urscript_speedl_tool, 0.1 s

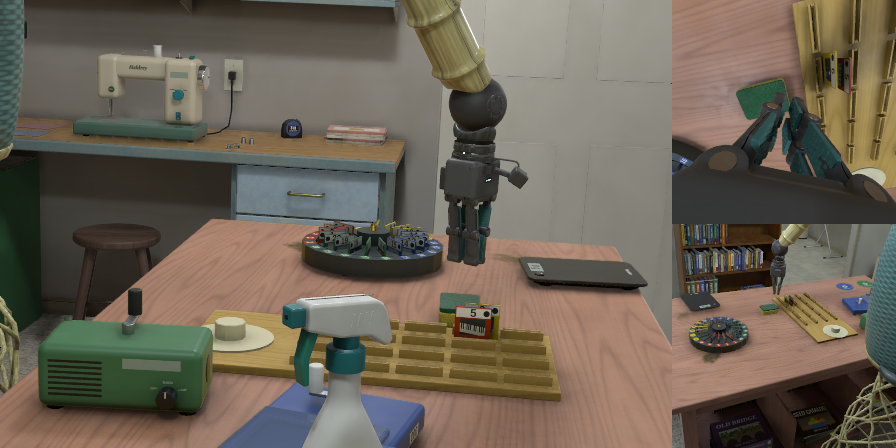R 221 386 1616, 0 100 0, -60 0 -80, 8. Base. Camera 1271, 1 21 98, 100 -4 0

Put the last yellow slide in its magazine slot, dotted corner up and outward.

speedl(in_tool([0.206, 0.128, 0.012, -0.01, 0.04, -1.08]), a=5)
rq_move(235)
set_base([0.000, 0.000, 0.00])
